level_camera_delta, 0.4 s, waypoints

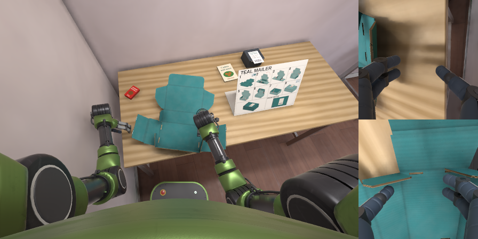R 125 883 380, 5 100 -2, -9 -1 -100, 76, tips 0 -48 146, 12 46 147, -12 46 147. L -325 910 368, 44 90 0, -90 44 0, 55, tips 0 37 146, 12 -36 146, -12 -36 146. Base. Head 0 64. Camera 1747, 0 90 44, 100 0 0

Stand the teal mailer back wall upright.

R501504498501500500499t500500499i500499500m500500500 L546492500500500495501t500500500i500500500m500500500 B500500500
